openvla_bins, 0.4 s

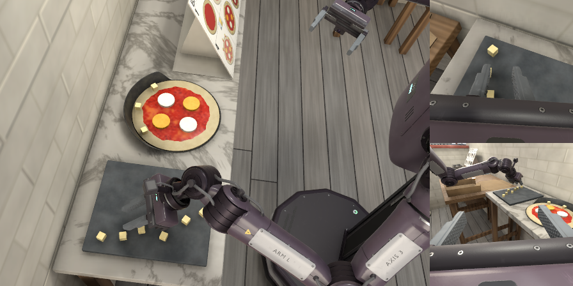R 318 -285 1028, -58 70 -42, -80 -58 15, 110. L -195 168 860, -81 43 41, -19 -84 50, 32. Base. Camera 905, 9 -52 -85

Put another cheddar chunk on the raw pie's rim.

128 128 128 128 128 128 255 127 145 122 128 130 130 75 128 128 128
